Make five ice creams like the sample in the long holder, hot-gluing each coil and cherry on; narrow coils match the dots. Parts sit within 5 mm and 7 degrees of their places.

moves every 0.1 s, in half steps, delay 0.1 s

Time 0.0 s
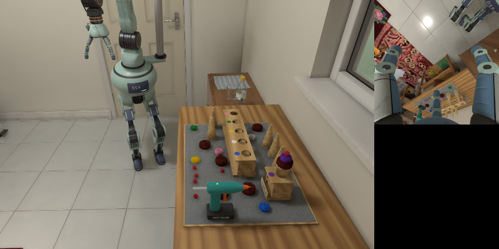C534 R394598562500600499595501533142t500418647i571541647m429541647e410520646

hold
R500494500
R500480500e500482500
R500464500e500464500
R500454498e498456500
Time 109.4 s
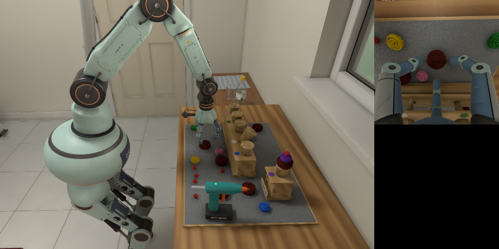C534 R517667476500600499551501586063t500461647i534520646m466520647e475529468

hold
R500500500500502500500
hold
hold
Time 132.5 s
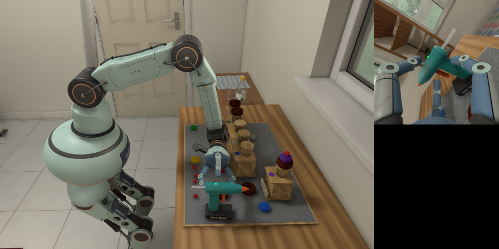C534 R521651390491505401500600505066t500459646i536520646m465521646e499567455

R498500488
Rt500504500i496498500
R500500500t500504500i496498500m504498500
Rt500504500i500501500m499500500
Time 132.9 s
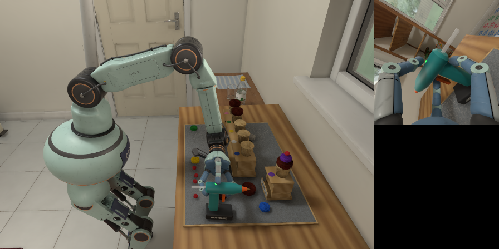C534 R520652386491505401500600505059t500463646i533519646m467519646e499567452

Rt500504500i500501500m499500500
Rt500500501i498499500m502499500
Rt500503499i493496498m507497498
R500498500t500504499i491495498m509495498
R500490500t500505498m507496498
R502478506t500504499
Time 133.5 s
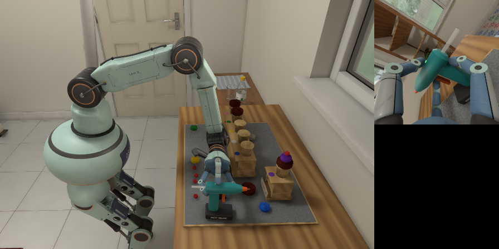C534 R520652386491505401500600505055t500466646i532518646m468518646e499567452

R506456530500492506500
R510436560502482514500m507497498
R516434592502474522500t500501500
R519442614500468526500
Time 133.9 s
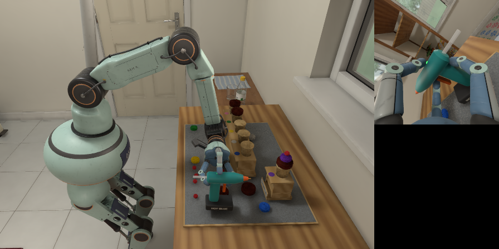C534 R522643393498506400495600506054t500468646i531518646m469518646e495557457

R521452624496462528500
R523458628494460530500
R523462630492460530500m507497499
R523464630490462528500
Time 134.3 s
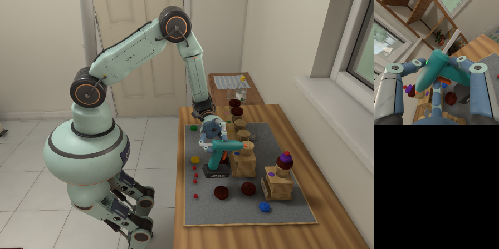C534 R527632420524506403473596499054t500468646i531518646m469518646e488545473

R523468628488462526500
R523470630488462524500
R525472630488462520500m508498498
R525476632488464516500
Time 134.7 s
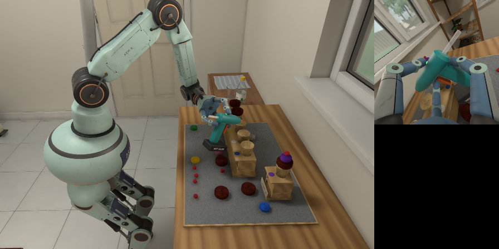C534 R532625449550506414457588481054t500468646i531518646m468518646e479539487

R525480632488466512500
R527486632488470510500
R525502624490474506500i494495498
R520516610492478504500
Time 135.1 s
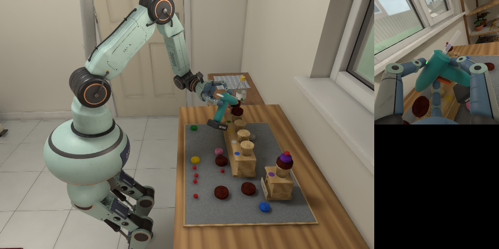C534 R537620478569505428455581462053t500468646i531518646m469517646e472537498

R512522568494486504500t500502499m508499498
R506522528496492502500
R502514506
hold
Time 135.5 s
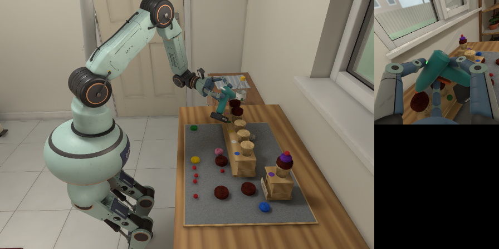C534 R540624495577504436458578454053t500468646i530518646m469518646e471543506

hold
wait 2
R500500500t500506498i488492496m515495496
Rt500513496i479487492m523490492
Rt500516495i476485490m526488490
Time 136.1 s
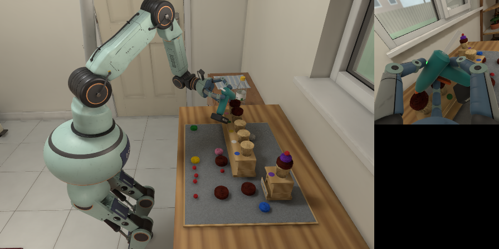C534 R540625495577504437458578454052t500469645i530518646m469518646e472544506

R500500500
Ri477485490m522489491
hold
Rt500512496i481486492m518491493
Rt500509497i486488494m514494495
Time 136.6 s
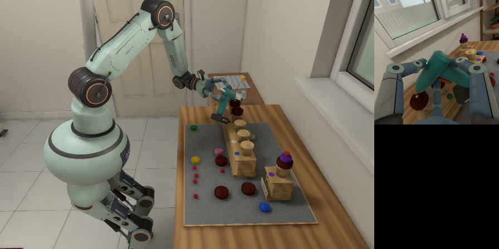C534 R540625495577504437458578454048t500470645i529518646m473517646e472544507

Rt500506498i489490496m510496497
R500498500t500504499i491492497m508497498
R500494500t500503499i492494498m507497498
R500488500t500502499i493495498m507498498
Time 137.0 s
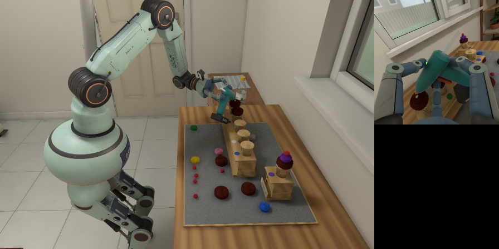C534 R540625495577504437458578454050t500469646i530517646m471517646e472544506

R500484498i494495498m507498498
R500484486t500501499i495495498m507499498
R500488468t500501500i495496498
R500498436500502500500m507499498
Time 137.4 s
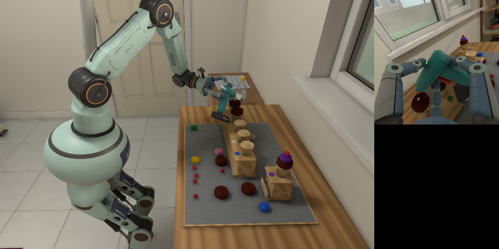C534 R540622494577504437458578454052t500468645i531517646m469518646e471541505

R498508414500504502500m506499499
R498512428t500501500i495497499
R498514458498502502500
R498510484
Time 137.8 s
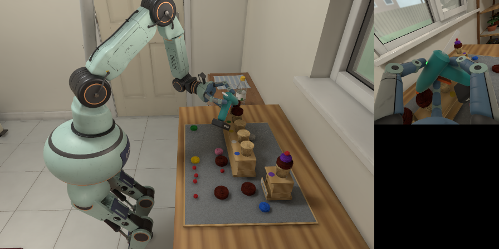C534 R541623479576504435457578454053t500468646i531518646m469518646e474539498

hold
hold
R500498500
hold
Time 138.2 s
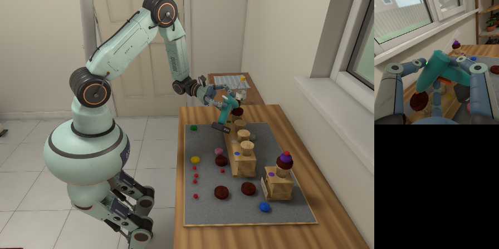C534 R540625477576504435456577454053t500468646i531518646m469518646e475540497

hold
R500498502t500502500i492495498m509497498
Rt500508498i485490495m518493495
R500498502t500515494i477486490m526488489
Rt500515494i476486489m526488489
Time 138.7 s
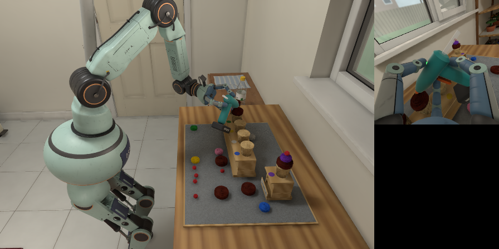C534 R540625477576504435456577454050t500469646i530517646m471517646e475540497

Ri477486490m523489490
Rm521489491
Rt500512496i481487492m518490493
Rt500508497i486489494m514493495
Rt500505499i489491497m511495497
R500496500t500504499i492492497m509497497
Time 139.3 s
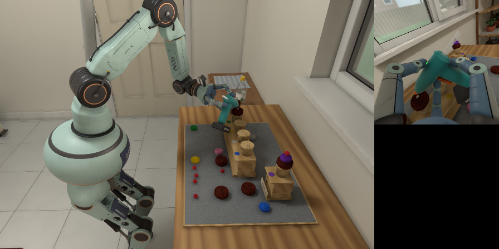C534 R540624477576504435456577454048t500470645i529518646m473517645e475540497

R500494500t500503499i493494498m507498498
R498490500t500502499i493495498m507498498
R498484498i494496498m506498498
R496484484502502500500t500501500m506498499
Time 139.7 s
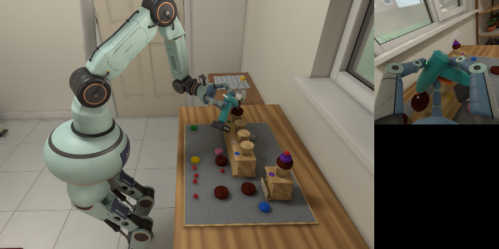C534 R540623477576504435456577454051t500469645i530517646m470518646e474539497

R494488462504508498500i495497499
R486494424506518494500
R480502392510528490500t500501500m507499499
R475512376514534486500
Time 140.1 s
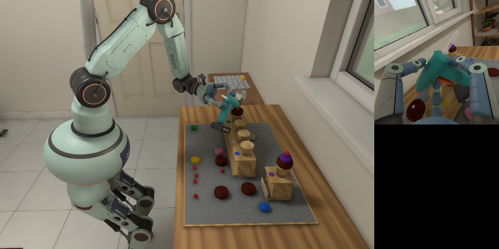C534 R539621468571505430455580460053t500468646i530518646m468518646e474536492

R475520376516534484500t501500500
R475526376516536480500
R473530376514540476500i495497499
R475534378514542474500t500501500m506496499
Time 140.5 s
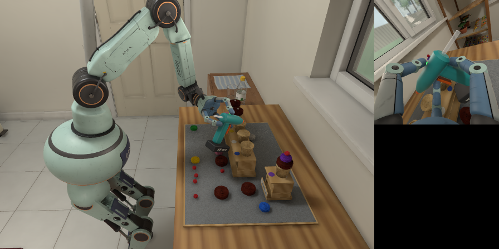C534 R533625440552507415458589481053t500468646i530518646m468519647e480538481

R477536378512542472500
R477540378510540468500
R477546380508540466500
R477554384506538468500m506497498
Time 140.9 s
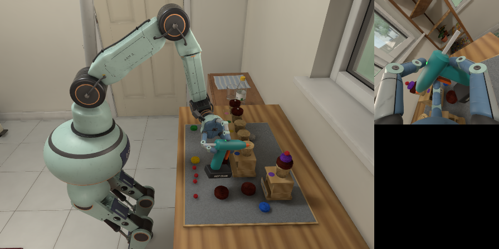C534 R528633412525507403476597501053t500468646i530518647m468518647e489546468

R480558396502534472500
R486560424500524480500
R490556454500514490500
R496536480502506496500
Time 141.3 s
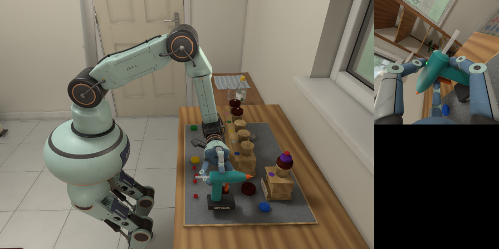C534 R523646389501506400498600506053t500468646i531517647m468518646e496559454

R500516496i496498499m504498499
R500506502i499500500m501499500
Rt500499500i501501500m499501500
R500500502500500500500t500497500i502502500m497502500
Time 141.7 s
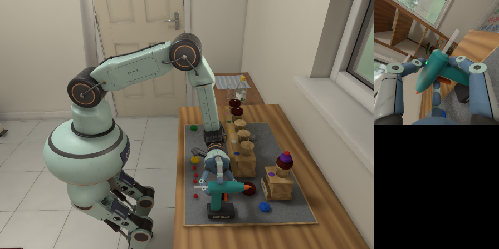C534 R522651387498507400500600507054t500468646i532517647m468518646e498564452

Rt500495500i503503500m496503500
Rt500491500i506504500m495504500
Rm497502500
Rt500495500i502501500
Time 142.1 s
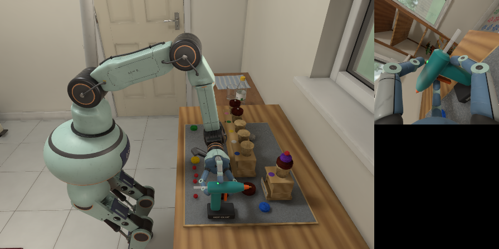C534 R522651387498507400500600507064t500462646i535520647m464521646e498564452

hold
R500504500
R498506502
R498504514
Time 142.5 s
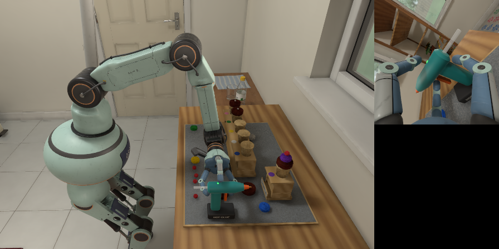C534 R522651387498507400500600507070t500457646i538522647m463521646e498564452

R498500530502500500500
R492498560510502496500
R484496590522506492500
R480490606540514482500
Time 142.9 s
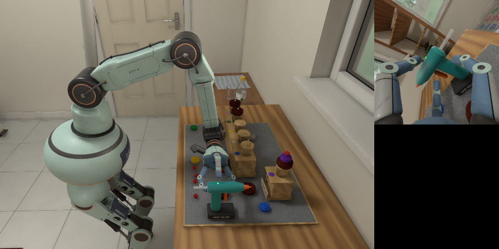C534 R521652394498511401501599511070t500457646i538522647m463521646e498562457

R483484612554520472500t500505500i494497499m505497500
R490482602558526466500t500501500i498499499m502499500
R496482594560530460500t500504500i494496499m506496499
R502482584560530460500t500504500i496498500m504498500
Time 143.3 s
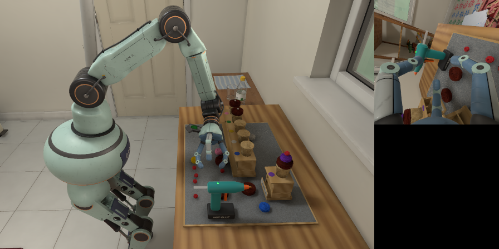C534 R517650418491546411523587543064t500460646i534520646m465520647e487543468

R506482582560532458500m504498500
R508486580558534458500t500504500i497498500m503498500
R512488580558536460500t500504500i497498500m504498500
R516492582558538460500t500504500i497498500
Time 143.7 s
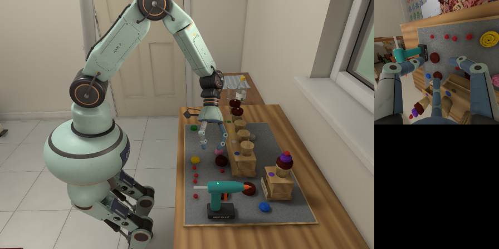C534 R518648437494581441557551564055t500464646i531518646m470518646e472526466

R520498584556538462500t500502500
R528512590556540462500t500504499i495497499m505497499
R536532586552544466500t500501500i499499500m501499500
R542564556544550472500t500504499i495497499m505497499
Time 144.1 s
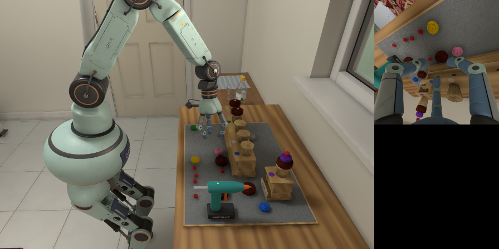C534 R523648458509597480583504555047t500468646i527516646m473516646e464519464

R542590524538554480500t500499501i501501501m498501501
R530578498524542488500t500499501
R514550488512526492500
R504524492506512496500
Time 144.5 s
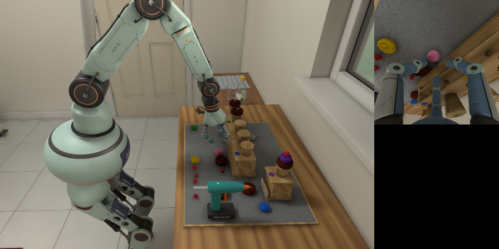C534 R531663465521598500596480521044t500469646i526515646m474515646e474527462

R500508496
hold
hold
hold
